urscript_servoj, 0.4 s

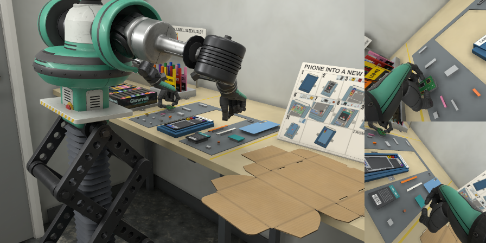R joints 35 85 -54 133 50 -43 34, 389 -231 95, 1 0 -100, 90 43 1, 2, tips 17 34 107, 18 60 108, 6 43 75, -10 40 66, -21 39 60. L joints 69 64 -96 113 30 -52 72, 477 226 20, 0 0 -100, -100 1 0, 18, tips 17 -23 107, 17 -70 108, 6 -44 66, -10 -40 59, -21 -40 53. Torso joints 306. Base. Camera -534 -1125 522, 59 74 -32, 78 -63 -1
servoj([0.6120, 1.4850, -0.9487, 2.3210, 0.8750, -0.7483, 0.5919]) # right
rq_move(248) # right
set_thumb([0.017, 0.034, 0.107]) # right
set_index([0.018, 0.060, 0.108]) # right
set_middle([0.006, 0.043, 0.075]) # right
set_ring([-0.010, 0.040, 0.066]) # right
set_little([-0.021, 0.039, 0.060]) # right
servoj([1.2113, 1.1097, -1.6716, 1.9662, 0.5275, -0.9024, 1.2606]) # left
rq_move(206) # left
set_thumb([0.017, -0.023, 0.107]) # left
set_index([0.017, -0.070, 0.108]) # left
set_middle([0.006, -0.044, 0.066]) # left
set_ring([-0.010, -0.040, 0.059]) # left
set_little([-0.021, -0.040, 0.053]) # left
set_torso([0.306])
set_base([0.000, 0.000, 0.0000])

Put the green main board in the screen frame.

servoj([0.6127, 1.4860, -0.9480, 2.3228, 0.8752, -0.7493, 0.5928]) # right
rq_move(247) # right
set_thumb([0.017, 0.033, 0.107]) # right
set_index([0.018, 0.059, 0.108]) # right
set_middle([0.006, 0.044, 0.074]) # right
set_ring([-0.009, 0.040, 0.066]) # right
servoj([1.2146, 0.9301, -1.6709, 2.0402, 0.4286, -1.1248, 1.4280]) # left
rq_move(246) # left
set_thumb([0.017, -0.026, 0.105]) # left
set_index([0.017, -0.067, 0.106]) # left
set_middle([0.006, -0.044, 0.064]) # left
set_ring([-0.010, -0.041, 0.057]) # left
set_base([0.000, 0.000, -0.0001])
